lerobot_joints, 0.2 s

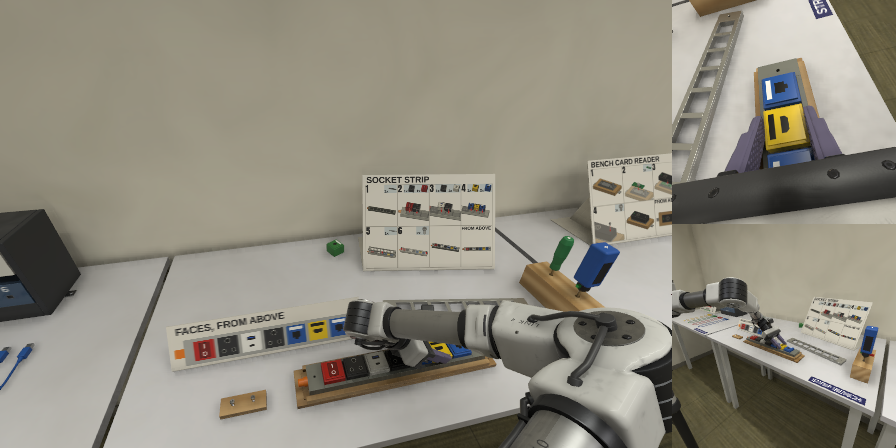R joints 72 101 -118 115 -129 99 138, 637 -334 51, 0 -81 -59, -100 0 0, 43. Torso joints 682. Base. Camera 258 -19 646, 83 -18 -53, -21 -98 0
{"j1.pos": 72.0, "j2.pos": 101.5, "j3.pos": -118.5, "j4.pos": 115.2, "j5.pos": -129.4, "j6.pos": 98.8, "j7.pos": 138.4, "grip.pos": 39, "t1.pos": 681.8, "forward.pos": 0.0, "left.pos": 0.0, "turn_left.pos": 0.0}

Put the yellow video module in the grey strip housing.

{"j1.pos": 72.1, "j2.pos": 101.5, "j3.pos": -118.5, "j4.pos": 115.4, "j5.pos": -129.4, "j6.pos": 98.8, "j7.pos": 138.5, "grip.pos": 53, "t1.pos": 681.8, "forward.pos": 0.1, "left.pos": 0.0, "turn_left.pos": 0.0}
